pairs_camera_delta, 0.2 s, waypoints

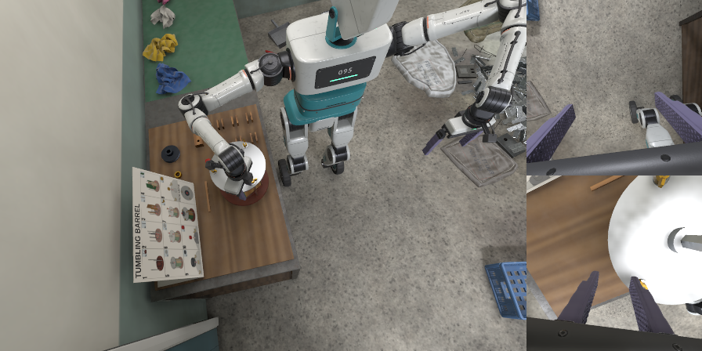R -67 55 1025, 10 39 91, 34 -88 34, 50. L 659 -105 987, 9 40 91, -97 23 0, 128. Base. Camera 1163, -10 -40 -91

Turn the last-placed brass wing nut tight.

R: position x=-11 y=-11 z=+7 rotation rx=+0.1 ry=-0.3 rz=-0.2 | L: position x=+0 y=+0 z=+0 | base forward=+0 left=+0 turn_left=+0.0
